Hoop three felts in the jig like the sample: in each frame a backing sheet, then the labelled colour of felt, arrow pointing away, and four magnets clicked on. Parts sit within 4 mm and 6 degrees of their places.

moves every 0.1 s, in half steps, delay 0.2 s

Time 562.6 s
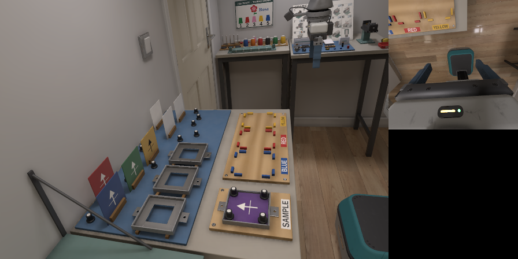C529 R593576475501600500527500596110e681486472

hold
B500500503
B500500510
B500500521
B500500534
R500500498 B501500548
B501501561
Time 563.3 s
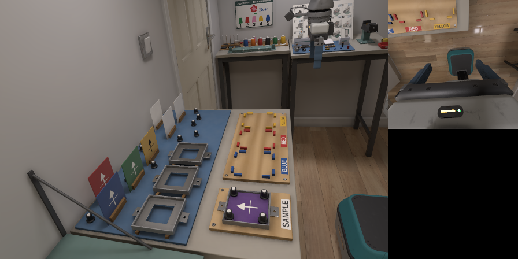C529 R594576473501600500525500597110e681486471

R500500498 B501501572
B501501582
R500500498 B501502591
B500503599
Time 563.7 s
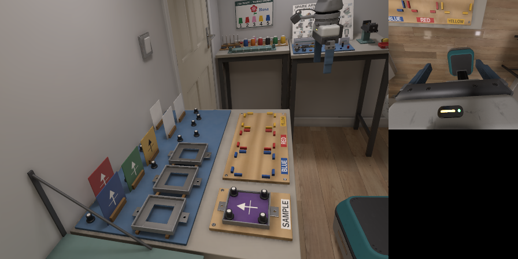C529 R594576455501600500511500599110e681486467

B501504604
R502498500 B501506609
R500500496500498500500 B502506611
B500506611
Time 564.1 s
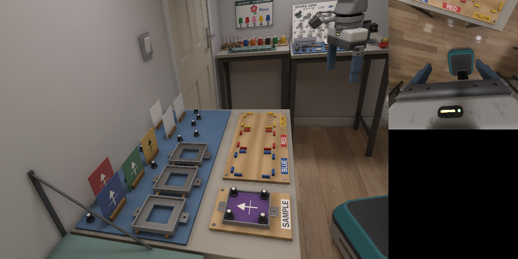C529 R599576433501600500491500600110e681486462

B501509609
B502510603
B500508599
B501510596
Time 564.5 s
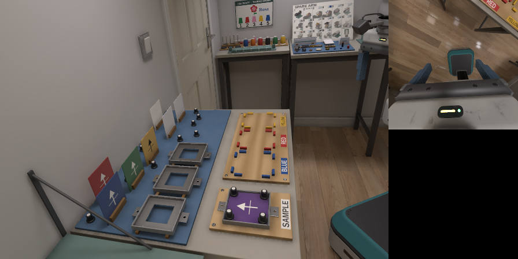C529 R612577402501600501463500593110e684486454

B505515581
B503511567
R498498512 B503510562
R500496506 B503513551
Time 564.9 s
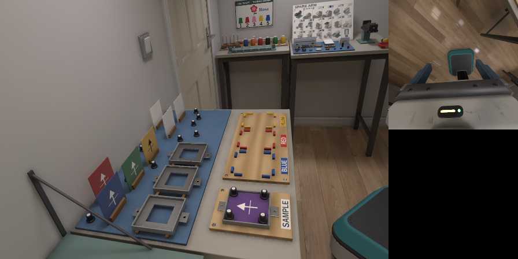C529 R629577383501600501443500582110e688486448

B501512540
R498498506500502500500 B500512533
B501513522
B501513511
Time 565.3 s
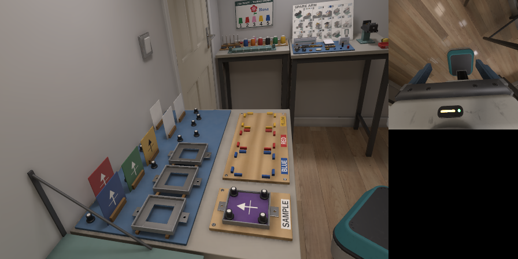C529 R638576375500600500435500576110e689486445

R498502502 B503513506
B509514501
B515513496
B521513488
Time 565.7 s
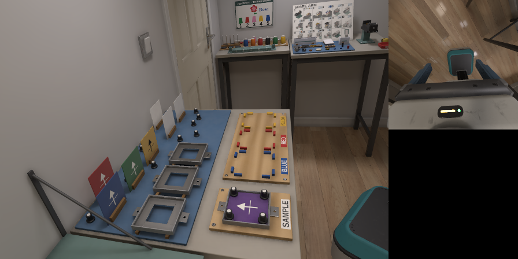C529 R639576372500600500433500574110e689486444

B525512484
B530511483
B535511482
R498500498 B539510481
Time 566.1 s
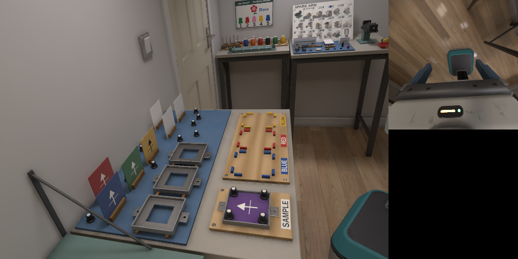C529 R634577363500600501432500573110e683486437

B543509481
B546509481
B548508481
B550507480
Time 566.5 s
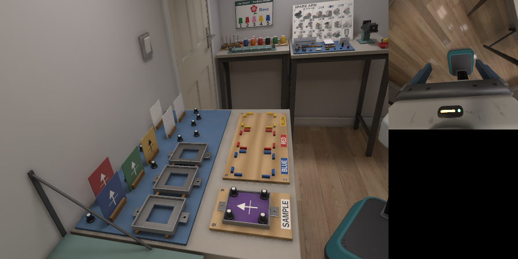C529 R621576351500600501432500573110e670486425

B552506480
B552506480
B552505480
B552504479
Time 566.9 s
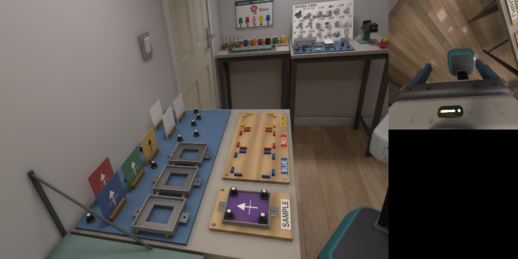C529 R604576335500600501432500573110e654486410

B550503479
B548502479
B545502479
B542501479
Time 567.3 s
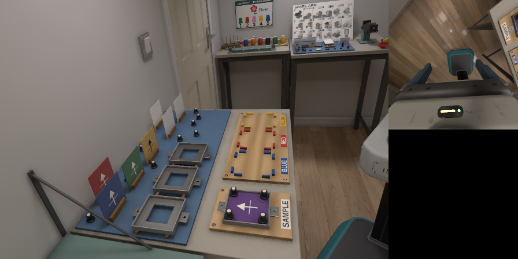C529 R586577318500600501432500573110e634486391

B538500478
B533500478
B528499479
R502498504 B524499479
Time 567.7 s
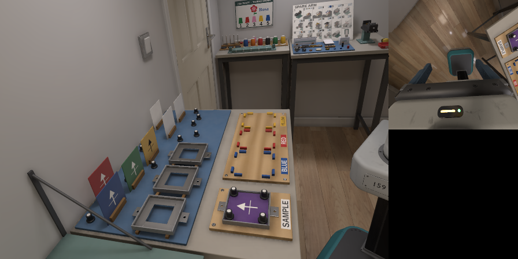C529 R575577307501600501432500573110e625486382

B518499481
B512498483
R504498502 B506498486
B502497488
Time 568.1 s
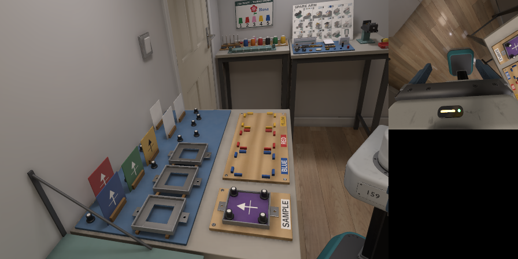C529 R566577302501600501433500574110e616486374

B500497484
B500497475
R498500500 B500496463
B500496451
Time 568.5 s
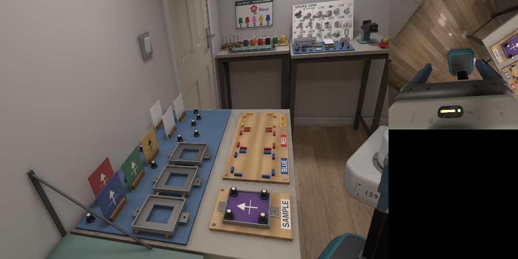C529 R563576304500600501435500576110e615486374

R500500502 B500496439
B500496427
R498500502 B500495416
B499495406
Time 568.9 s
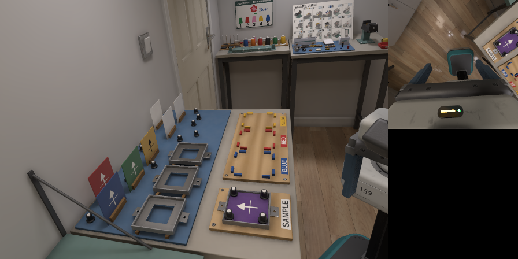C529 R554576311501600501443500582110e613486376

B500494397
R498500502 B499494389
B500493385
B499492385
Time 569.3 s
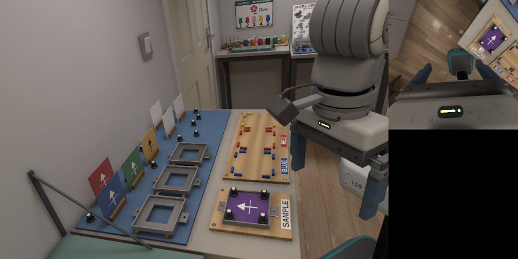C529 R539576328501600501460500592110e609486380

R500500500500502500500 B499491386
B499490390
B499488393
B498487399
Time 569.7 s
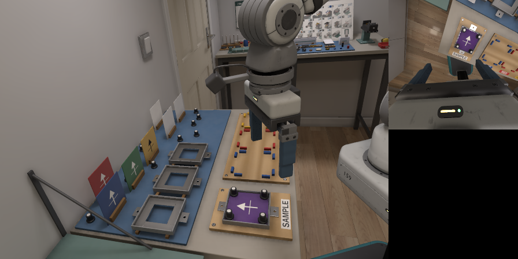C529 R523576356501600500487500599110e604486387

B497487405
B497484414
R498500502 B497483425
R500500498 B495484434
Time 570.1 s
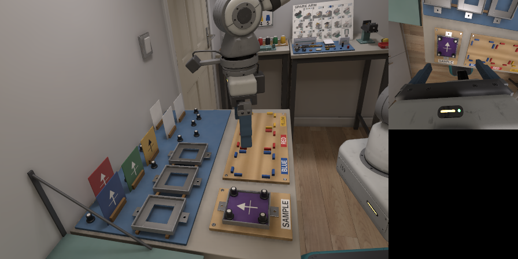C529 R516576379501600500508500600110e602486393

B496482447
R500500500500498500500 B496481459
B496481470
hold
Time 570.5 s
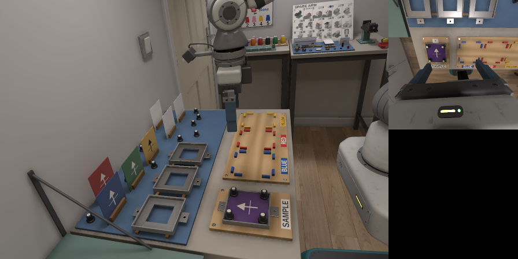C529 R514577392501600500519500598110e602486396

hold
R498502500
hold
hold
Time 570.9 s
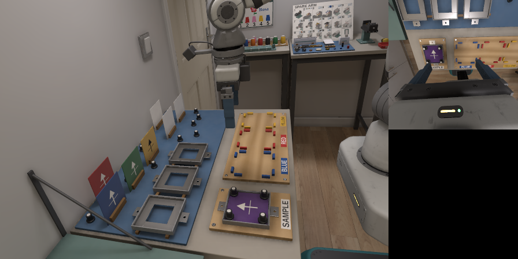C529 R514577394501600500521500598110e602486396

hold
hold
hold
B500500500
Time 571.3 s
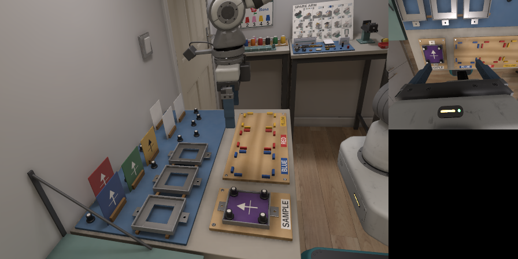C529 R515577394501600500521500598110e602486396

R500506500
R500520500e500518500
R500534500e500536500
R500546500e500544500
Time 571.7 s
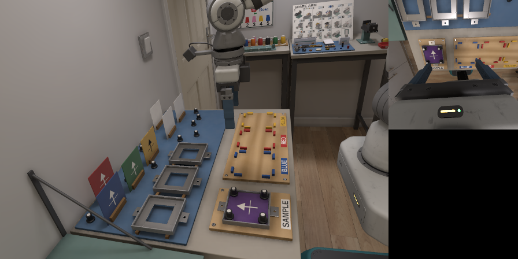C529 R514578395501600500521500598110e602486396

R500550500e498542500
R500544500e500540500
R500538500e500540500
R500534500e502540500
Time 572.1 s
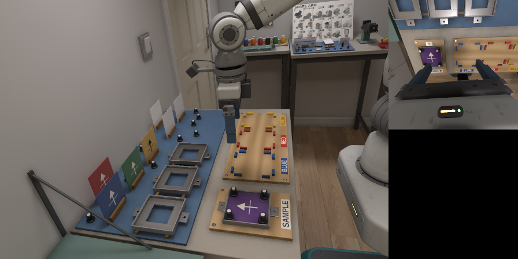C529 R515588395501600500521500598110e601494396

R500524500e504538500
hold
hold
hold
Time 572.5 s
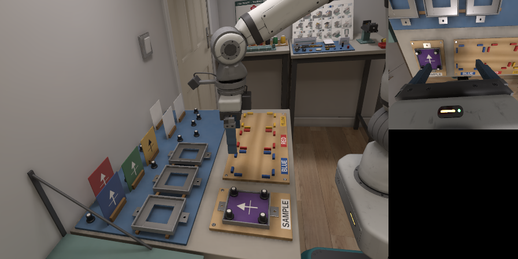C529 R515594394501600500521500598110e602504396

hold
hold
R478508488
R454514475500502500500
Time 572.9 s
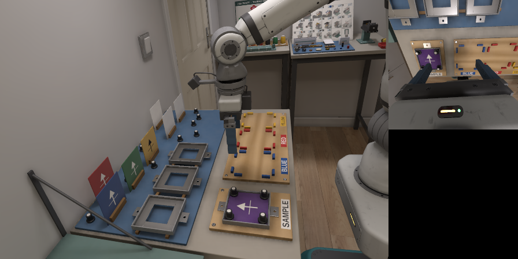C529 R515594394501600500521500598110e602503396

R435520465
R427522461500502500500
R419526457500502502500
R413528452500504502500
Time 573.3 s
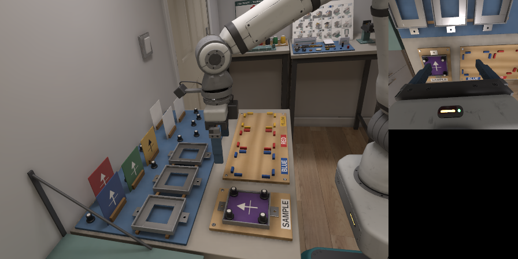C529 R502598388501600500523500597110e589507394

R413528452
R413528452498502502500
R415532455498502502500
R419538457500502502500
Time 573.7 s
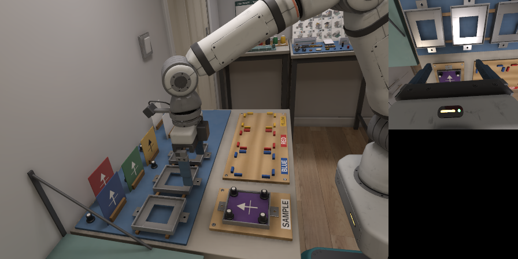C529 R485603379501600500524499597110e575513391

R431542463
R443542469
R456536477
R470532483
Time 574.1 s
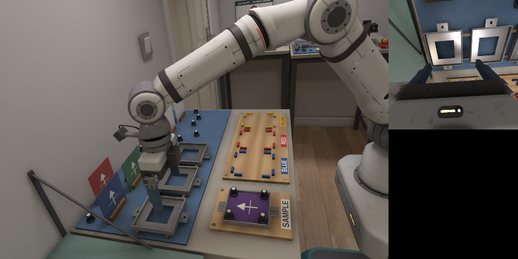C529 R468613369500600500526500597110e555526385

R484520492
hold
hold
R502498500500502500500
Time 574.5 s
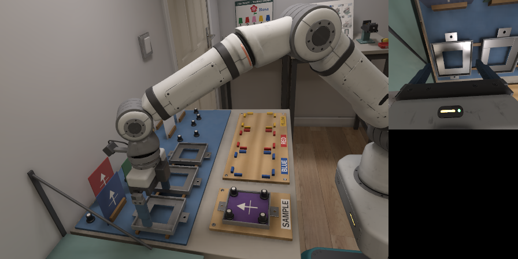C529 R463618367500600500526500597110e551530384

hold
hold
R500516500
R500530500500502500500
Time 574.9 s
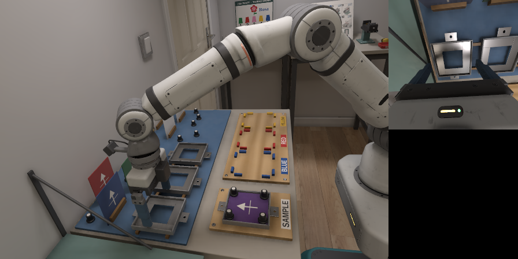C529 R463617367500600500526500596110e551530384

R500534500
R500528500
R502516500
hold
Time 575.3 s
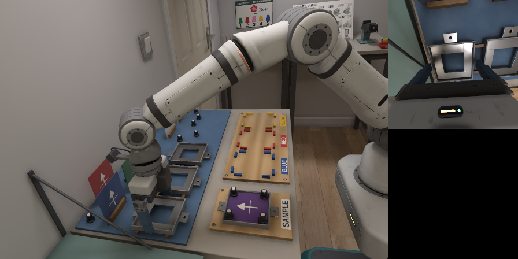C529 R463624367500600500527500596110e549532383

hold
hold
hold
R500500500500500500487
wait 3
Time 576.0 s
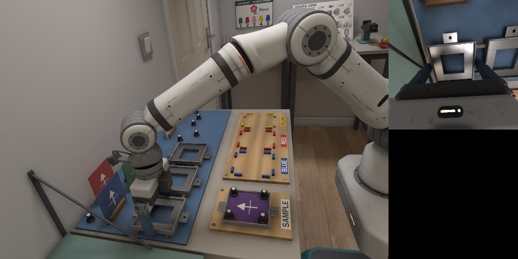C529 R464625367500600500527500596110e549532383

hold
hold
R502486500
R506462504
R524452514
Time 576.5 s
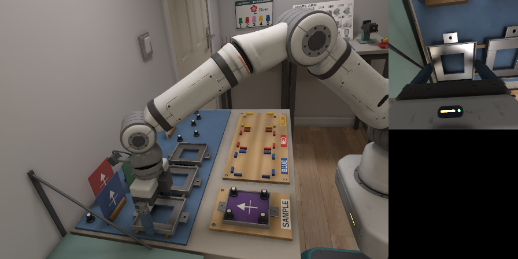C529 R464625367500600500527500596105e549532383

R551462533
R573480547
R583492555
R587498556
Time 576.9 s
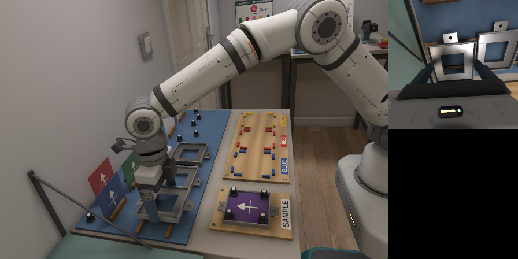C529 R471617372500600500527500596104e559523387

R587498558
R587498558
R587500558
R587500556
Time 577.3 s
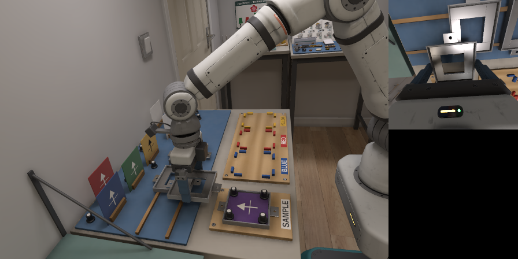C529 R490616384500600500527500596104e574513393

R587500556
R587500556
R585500555
R579498553
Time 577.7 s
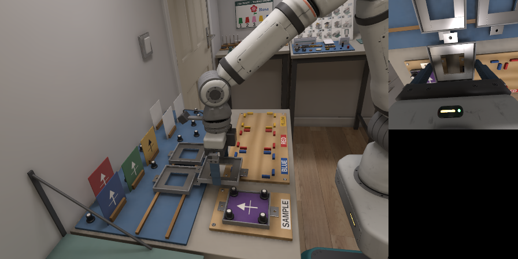C529 R509617396500600500527500596104e590506397

R571500547
R555508535
R536522523
R518522512
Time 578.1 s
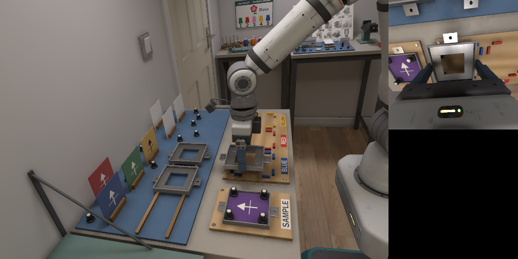C529 R524617406500600500527500596104e600504399

R506512506500498500500
hold
R498498500500500500500
hold
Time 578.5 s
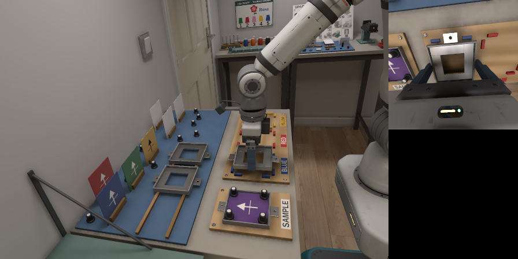C529 R529621410500600500527500596104e602504399

hold
hold
R500508498
R500516498500502500500
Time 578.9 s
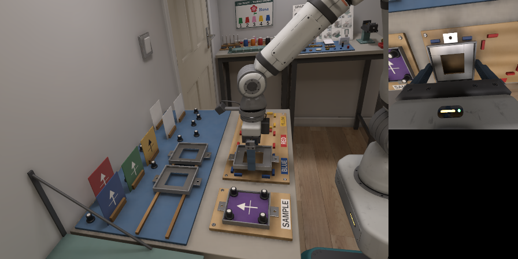C529 R529621410500600500527500596104e601504399

R500518500
R500514500
R500512500
R500510500
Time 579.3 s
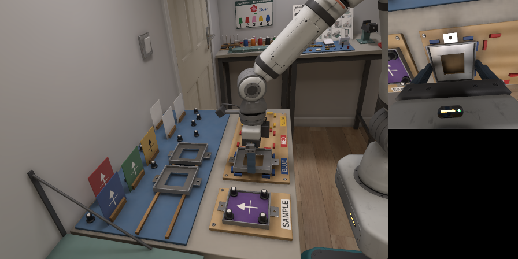C529 R529624409500600500528500596104e599504400

R500506500500500500500
hold
hold
R500500500500500500510
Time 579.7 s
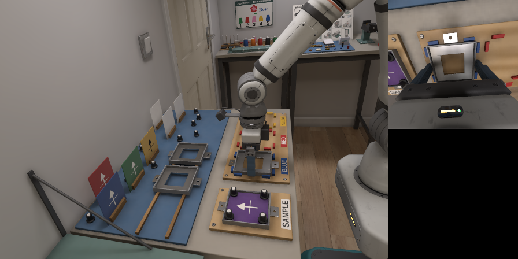C529 R529626409500600500527500596104e598504400

hold
hold
hold
R498486500
R496462498
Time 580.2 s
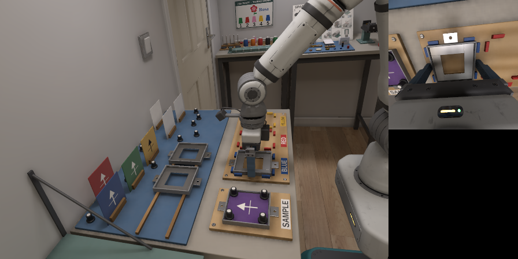C529 R529626409500600500527500596110e598504400

R476452494
R444464487
R414482483
R402494480
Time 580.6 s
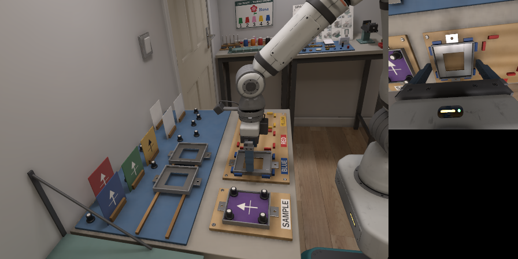C529 R527619409500600500527500596110e600504399

R400498480
R398500480500498500500
R398500480
R398500480
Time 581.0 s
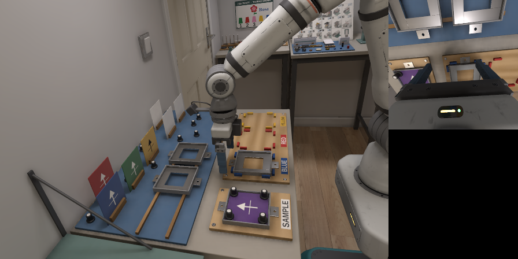C529 R504617404501600500527500596110e581510399

R406500480
R416500483
R430498485
R444498489
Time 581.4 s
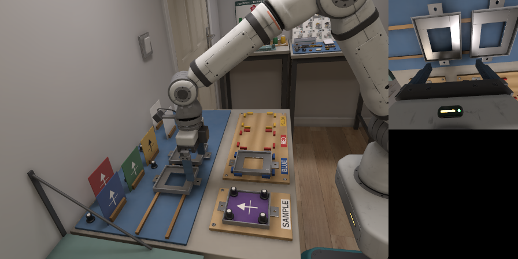C529 R483617400501600500527500596110e565518398

R464500493
R484500498
hold
hold
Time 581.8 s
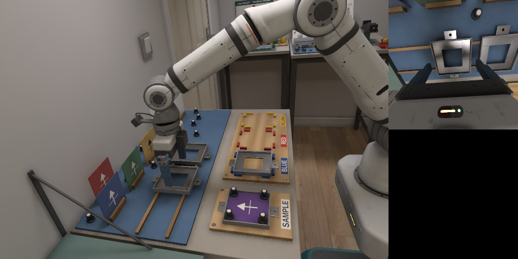C529 R472617398501600500527500596110e559523397

hold
hold
R500516500
R500532500500500502500
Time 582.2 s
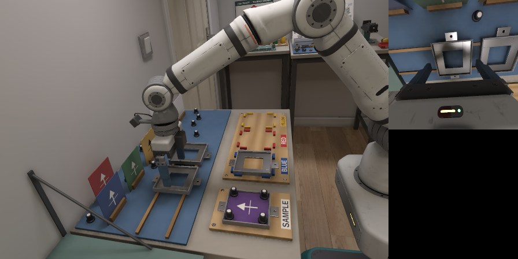C529 R472617398500600500527500596110e558523397

R500536502
R500528502
R500516500
hold
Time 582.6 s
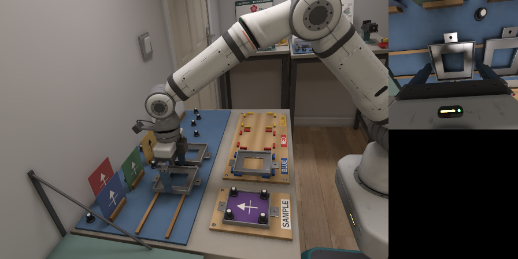C529 R472624398500600500527500596110e556524397

hold
hold
R500500500500500500487
hold
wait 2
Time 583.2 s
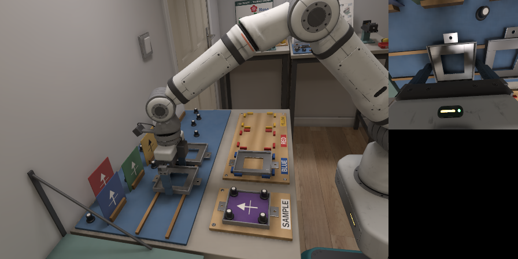C529 R472625398500600500527500596110e556525397

R502494500
R504474502
R512454508
R538456527
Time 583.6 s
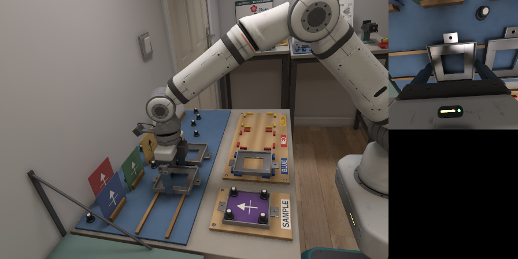C529 R472624398500600500527500596105e556524397

R565472543
R581486553
R585494555
R585500557
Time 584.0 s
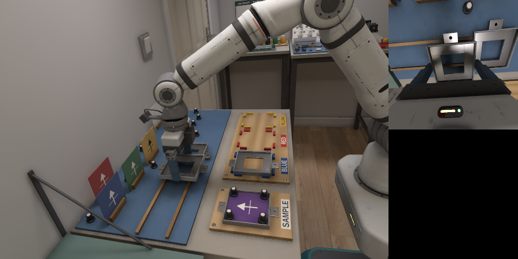C529 R480617403499600500527500596104e565518399

R587500558
R589498558
R587498558
R587498558
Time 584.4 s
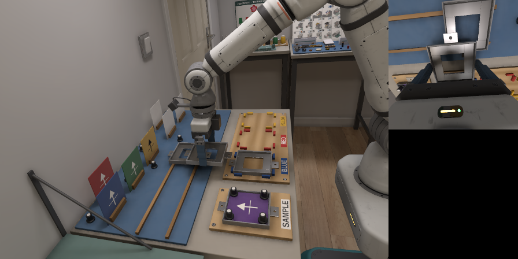C529 R498616416499600500527501596104e579511403

R587498558
R587498558
R583500557
R575502551
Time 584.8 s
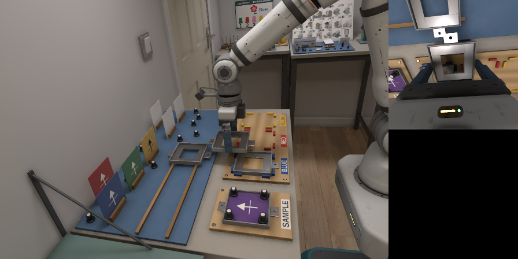C529 R517616428499600499527501596104e593506405

R565504545502500498500
R545514533
R526522518
R510518508
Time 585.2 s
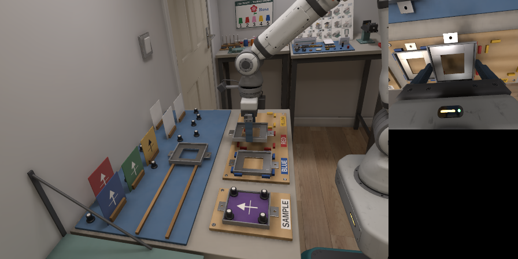C529 R534617439499600500527500596104e603504405

hold
hold
hold
hold
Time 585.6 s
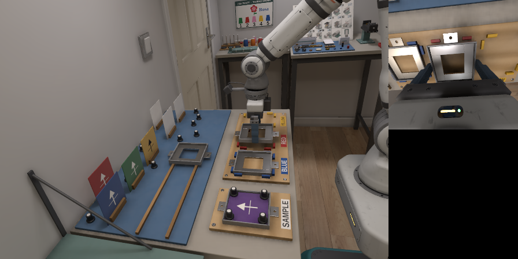C529 R538620442500600500527500596104e602504406

R500508500
R502518498498500500500
R502520500
R500518500
R500514500
